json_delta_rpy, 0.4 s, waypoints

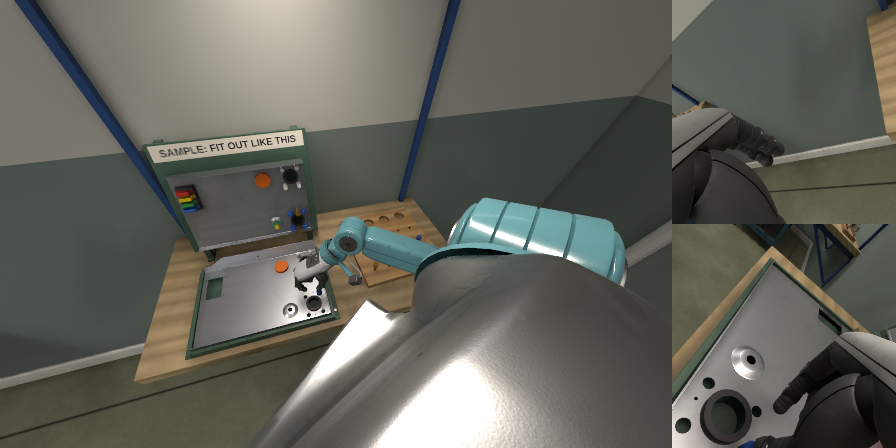R 334 -252 57, -1 0 -100, 71 70 0, 13, tips 15 27 124, 15 67 125, 6 43 72. L 362 302 255, 0 0 -100, -100 0 0, 96, tips 15 12 123, 21 -106 124, 4 -106 125. Base. Head -50 46. Camera 84 -61 634, 45 -53 -72, -76 -65 0

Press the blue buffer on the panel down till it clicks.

{"right": {"position": {"x": 0.5, "y": 1.6, "z": -18.8}, "rotation": {"roll": -0.1, "pitch": 0.0, "yaw": 0.0}, "thumb": {"thumb_x": 0.2, "thumb_y": 0.0, "thumb_z": 0.0}, "index": {"index_x": -0.9, "index_y": -0.2, "index_z": -0.7}, "middle": {"middle_x": 0.0, "middle_y": 0.0, "middle_z": 2.0}}, "left": {"position": {"x": -0.1, "y": -0.1, "z": 0.0}}, "base": {"forward": 0.2, "left": 0.0, "turn_left": 0.0}}
